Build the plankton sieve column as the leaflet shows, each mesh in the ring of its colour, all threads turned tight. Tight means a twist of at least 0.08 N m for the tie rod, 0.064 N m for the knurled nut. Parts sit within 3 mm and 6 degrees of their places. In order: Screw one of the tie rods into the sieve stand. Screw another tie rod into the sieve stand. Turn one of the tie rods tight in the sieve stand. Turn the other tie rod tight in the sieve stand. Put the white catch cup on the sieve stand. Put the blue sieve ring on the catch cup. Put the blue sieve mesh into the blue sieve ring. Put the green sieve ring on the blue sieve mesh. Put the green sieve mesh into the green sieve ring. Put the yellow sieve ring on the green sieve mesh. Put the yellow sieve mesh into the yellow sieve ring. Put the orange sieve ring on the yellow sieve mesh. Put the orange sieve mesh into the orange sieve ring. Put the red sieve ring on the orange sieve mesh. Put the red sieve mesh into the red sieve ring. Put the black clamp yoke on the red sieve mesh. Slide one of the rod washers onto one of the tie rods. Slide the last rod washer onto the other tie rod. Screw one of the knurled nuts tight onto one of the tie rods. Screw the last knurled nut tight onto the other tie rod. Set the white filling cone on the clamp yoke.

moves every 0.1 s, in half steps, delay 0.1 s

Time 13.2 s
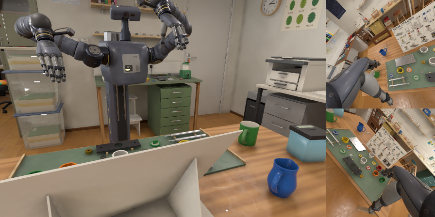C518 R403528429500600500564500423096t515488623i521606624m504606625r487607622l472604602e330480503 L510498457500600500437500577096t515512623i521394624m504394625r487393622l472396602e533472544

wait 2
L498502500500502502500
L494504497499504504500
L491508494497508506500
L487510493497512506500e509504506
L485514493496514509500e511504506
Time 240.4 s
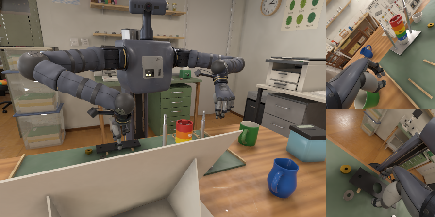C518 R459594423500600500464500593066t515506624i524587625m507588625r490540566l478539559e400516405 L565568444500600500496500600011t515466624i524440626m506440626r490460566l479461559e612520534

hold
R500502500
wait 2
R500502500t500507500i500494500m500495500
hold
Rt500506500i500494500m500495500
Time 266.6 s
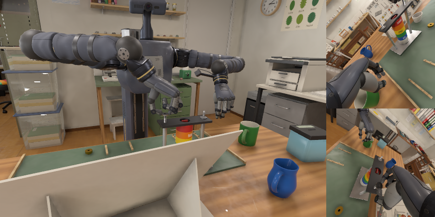C518 R506551388500600501600500509008t517530607i518562608m506544568r490541561l478541555e406500403 L565568444500600500496500600011t515466624i524440626m506440626r490460566l479461559e612520534

R500506500
hold
hold
R500510500
R500522500
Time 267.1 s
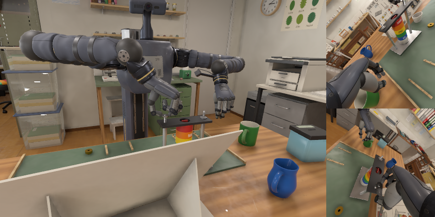C518 R506552388500600501600500509008t517530607i518562608m506544568r490541561l478541555e406501403 L565568444500600500496500600011t515466624i524440626m506440626r490460566l479461559e612520534

R500526500
R500524500
R500514500
hold
hold
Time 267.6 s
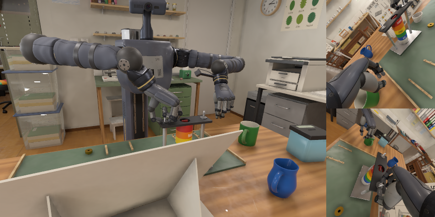C518 R506557388500600501600500509008t517530607i518562607m506544568r490541561l478541555e407502402 L565568444500600500496500600011t515466624i524440626m506440626r490460566l479461559e612520534

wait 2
Ri500499499
Rt500499500i500499500
R500500500t500498500i500501500
R500498500t500497500i500503500
R500486500t499496500i499505500
R500474500t499495500i499507500m500500503r500500502l500500501
R500468500m500500504r500499503l501499503
R500468500t500498500m500500505r500500504l501498503
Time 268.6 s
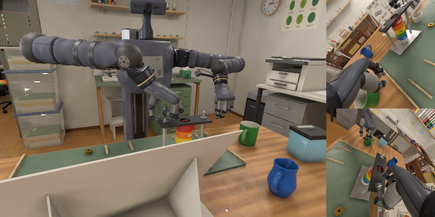C518 R506553388500600501600500509017t516524607i517569608m506544569r490541562l478540556e406501403 L565568444500600500496500600011t515466624i524440626m506440626r490460566l479461559e612520534

R500480500r500500502l501499503
Rm500500502r500500502l500500502
Rm500500501
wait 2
Rt501498504i500504506m500500505
Rt501489513i501515515m499502521
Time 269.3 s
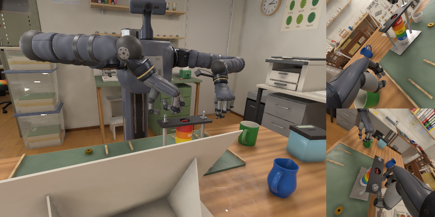C518 R506550388500600501600500509020t517522608i517572610m506543575r490540566l478539559e406500403 L565568444500600500496500600011t515466624i524440626m506440626r490460566l479461559e612520534

Rt502477517i501527516m498522542
Rt498470511i504528508m499555543
Rt498477503i506515502m501552526
Rt498489499i505505500m502535508
Rt499496499i503502500m501516500
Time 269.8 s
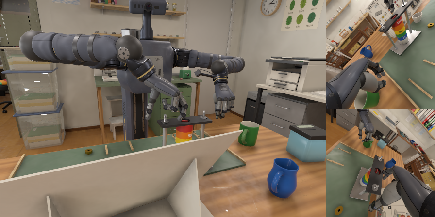C518 R506550388500600501600500509096t516489623i522604625m506598626r490540566l478539559e406500403 L565568444500600500496500600011t515466624i524440626m506440626r490460566l479461559e612520534

hold
R500498500t499505501i501495501m500497499
R500488500t500512501i500488500m500489499
R496476497t500512501i500490500m500489500e497486504
R481470480t500512500i500494499m500488500
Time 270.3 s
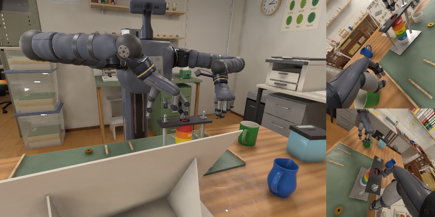C518 R506547387500600501600500509080t515499625i523592626m506595625r490540566l478539559e406499403 L565568444500600500496500600011t515466624i524440626m506440626r490460566l479461559e612520534

R466472463t500511500i500491499m500488500
R452498450t500512500i500489500m500488500
R442528440t500511500i500489500m500488500
R439546444498500500500t500510500i500488500m500488500e471520511
R440556454t500509500i500495500m500495500
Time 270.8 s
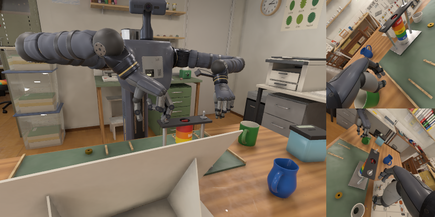C518 R495548375500600501600500509049t515515625i523580626m506578625r490540566l478539559e401502405 L565568444500600500496500600011t515466624i524440626m506440626r490460566l479461559e612520534

R444568473t500502500i500495500m500496500
R452576495t500503500i500497500
R465578522t500502499m500497499
R477576545t500502500m500499500
R489570559
